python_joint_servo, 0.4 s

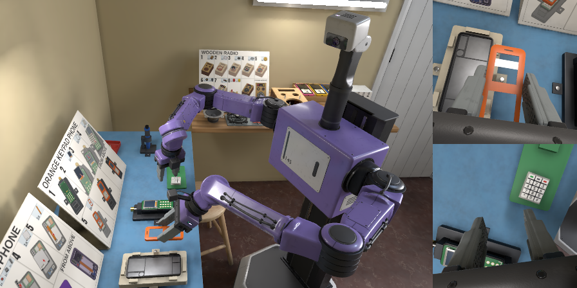R joints 92 55 92 105 38 126 90, 504 -270 93, 3 -21 -98, -100 -8 -1, 48. L joints 94 24 84 95 38 69 41, 615 -21 107, 63 -27 -73, -39 -92 1, 47. Torso joints 655. Base. Camera 829 585 848, -43 -71 -56, -87 48 7
right.servo_j([1.601, 0.952, 1.610, 1.830, 0.663, 2.208, 1.568])
right.gripper.move(0.048)
left.servo_j([1.638, 0.426, 1.465, 1.662, 0.670, 1.199, 0.708])
left.gripper.move(0.047)
torso.move(0.655)
base.move(0.000, 0.000, 0.000)

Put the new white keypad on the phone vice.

right.servo_j([1.373, 1.223, 1.814, 1.986, 0.842, 2.043, 2.047])
left.servo_j([1.638, 0.426, 1.466, 1.661, 0.671, 1.199, 0.706])
left.gripper.move(0.038)
